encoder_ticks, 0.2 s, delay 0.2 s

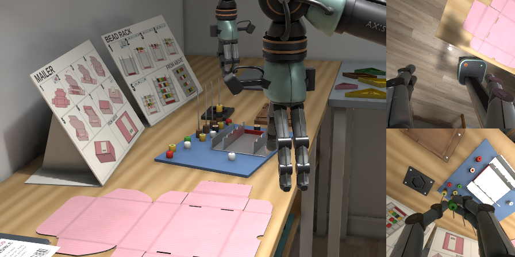R joints -15 58 87 58 -74 -106, 357 -551 173, 0 -1 -100, -24 97 -1, 7, tips 0 -12 145, 12 11 146, -12 14 146. L joints -1 35 115 38 -109 105, 396 362 262, 0 0 -100, 0 -100 0, 126, tips 0 75 145, 12 -74 147, -12 -74 147. Torso joints 931. Base. Camera 586 1206 599, -7 -95 -32, -100 8 -2
1882,2711,3042,2711,1208,843,7,0,-12,145,12,11,146,-12,14,146,2033,2451,3352,2478,812,3240,126,0,75,145,12,-74,147,-12,-74,147,931,0,0,2048

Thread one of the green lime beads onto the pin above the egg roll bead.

1972,2693,2980,2701,1152,694,0,0,-5,142,12,5,144,-12,8,144,2031,2454,3354,2480,814,3242,126,0,75,145,12,-74,147,-12,-74,147,931,0,0,2048
